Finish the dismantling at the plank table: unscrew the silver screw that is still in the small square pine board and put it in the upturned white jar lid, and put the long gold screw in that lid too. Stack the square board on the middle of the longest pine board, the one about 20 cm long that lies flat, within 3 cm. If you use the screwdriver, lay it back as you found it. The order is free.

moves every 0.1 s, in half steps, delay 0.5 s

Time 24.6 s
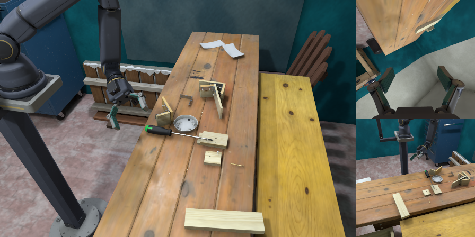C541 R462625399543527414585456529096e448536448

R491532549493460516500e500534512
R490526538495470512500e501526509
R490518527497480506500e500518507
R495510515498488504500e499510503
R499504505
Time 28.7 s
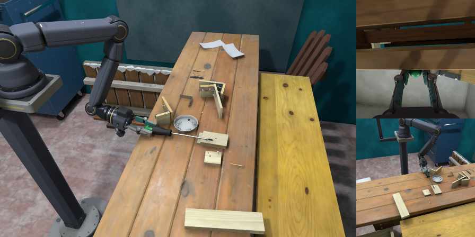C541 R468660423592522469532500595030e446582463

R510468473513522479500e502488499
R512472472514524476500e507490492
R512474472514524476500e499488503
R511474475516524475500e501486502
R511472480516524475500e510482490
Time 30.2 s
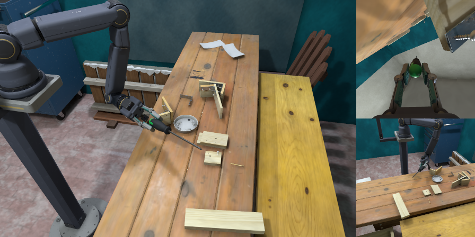C541 R475639409570497429561450561030e450567457

R514476488514522476500
R512476489514522476500
R513476490516522475500
R513478490516522475500
R515478489514524476500
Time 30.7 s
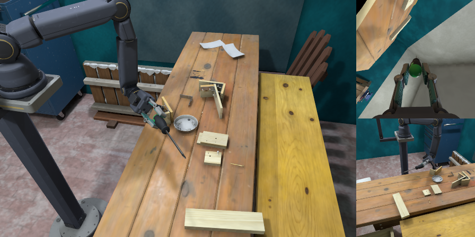C541 R479631405551494414558428539030e453560451

R515478489514524476500
R513480490513522474500
R513480490513522474500
R513478490516522475500
R513480490516522475500
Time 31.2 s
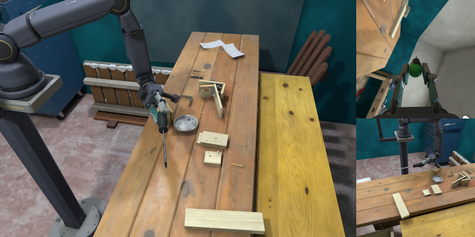C541 R483625402529498404544412515030e454553446

R513480490513522474500e504482470
R514480492513522474500
R514480492514522476500
R514482492514522476500
R514482492513522474500
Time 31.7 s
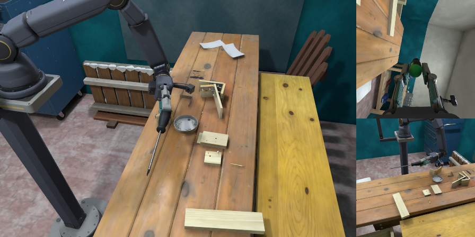C541 R487619399508507401522403495030e455547440

R514480492513522474500
R514480492515522473500
R515482494513522474500
R514482492513522474500
R515482494513522474500
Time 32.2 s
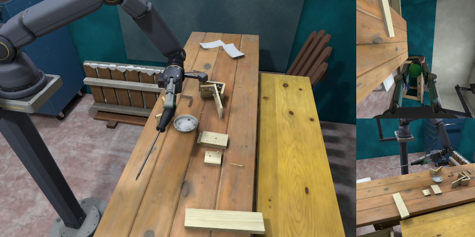C541 R490614397489521403495402479030e456542433

R517482493514522476500
R517484493514524476500
R517484493513524474500
R518484495513522474500
R518484495513522474500
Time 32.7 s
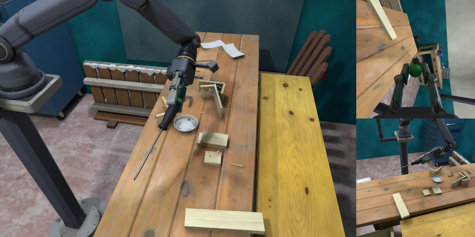C541 R494609395476538411466411471030e455538427

R519484496513524474500
R520484495511524475500
R522484494511522475500
R522486494513522474500
R522486494513524474500
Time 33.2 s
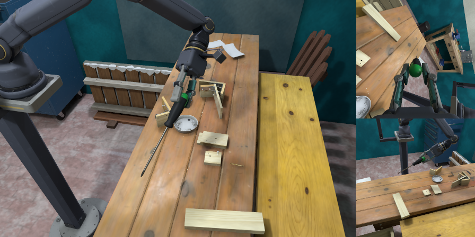C541 R499604393469556423439426472030e454534421

R522486494511524475500
R523488496511524475500
R526488497513524474500
R526490497514524476500
R526490497512524477500
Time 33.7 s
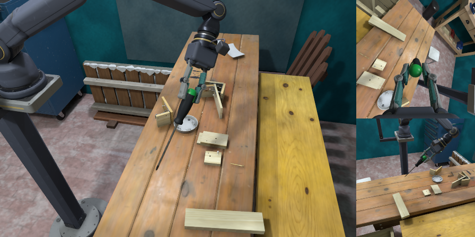C541 R505600391469572438417448480030e453532416

R528492496511524475500
R529494495513524474500
R529496495514526476500
R530496496512526477500
R528498496510522478500
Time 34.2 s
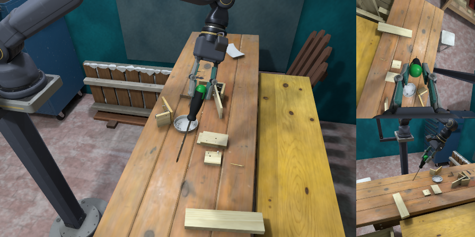C541 R511596390475586455404471497030e453532411

R520498498509516483500
R513498499506510490500
hold
hold
R500500500500500500500
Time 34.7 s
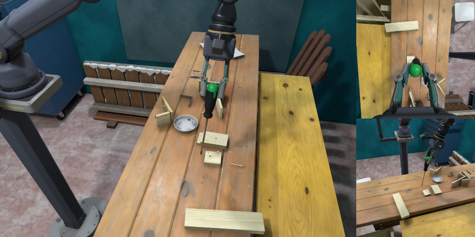C541 R520595389487594470402493519030e453532406

hold
R500502500
R500508500
R500514500
R499524498
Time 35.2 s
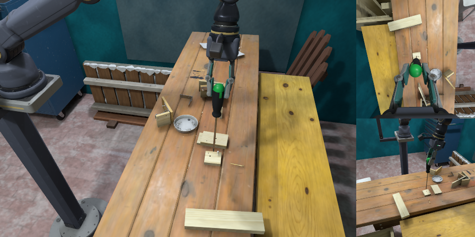C541 R523595389493597475404500527030e452532405

R499534498e501508490
R500532500
R501524502
R500514500
R500508500
hold
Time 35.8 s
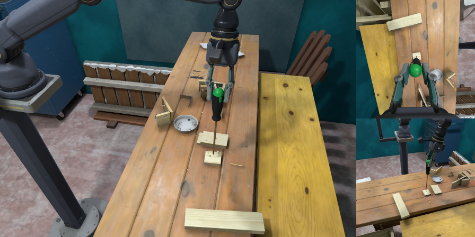C541 R523599388493597475404500527030e453533404

hold
hold
R497508499514500497500
R499508498527500491500
R499508498532500491500
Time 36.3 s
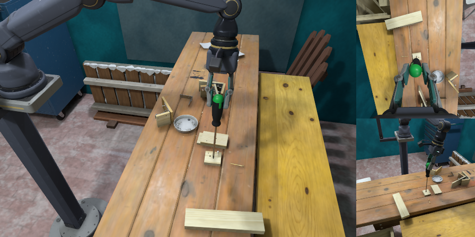C541 R523603388493597475404500527030e453535403

R499508498530500492500
R498508501522500494500
R499508503512500498500
hold
hold
hold
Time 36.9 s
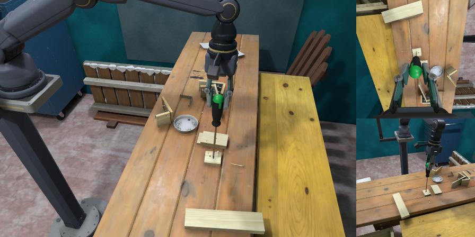C541 R523603388497599490404500527031e451532397

hold
R498508501
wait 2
R498502501
R499494503
R502480503
R506470506
R512476514
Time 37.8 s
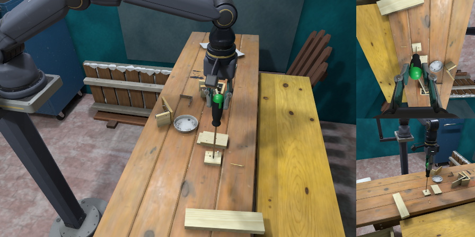C541 R523603388500600499404500527030e449531393

R518488520
R515498519
R512504514
R507504508
R501504502
hold
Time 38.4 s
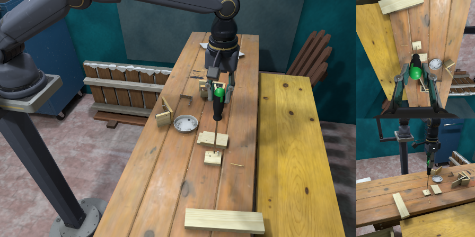C541 R524598389500600500404500527030e450532395

hold
hold
hold
hold
R501500497
